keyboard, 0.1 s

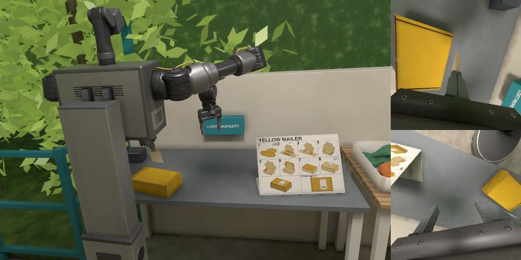R 43 503 1440, 2 99 14, -93 7 -37, 80. L -286 633 1562, 16 92 35, 38 -39 84, 0. Base. Camera 1624, -2 33 95, 100 8 0

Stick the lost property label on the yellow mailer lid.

L> d8 r1 s11
